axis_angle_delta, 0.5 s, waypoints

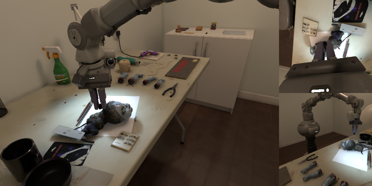R 683 118 873, 0 0 -100, 83 56 0, 13. Camera 315 433 1178, 48 -72 -51, -85 -52 -6

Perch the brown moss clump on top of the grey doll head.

position: 1.4 -7.1 -2.7; rotation: -0.53 0.84 0.12 0.3; gripper: 1.2
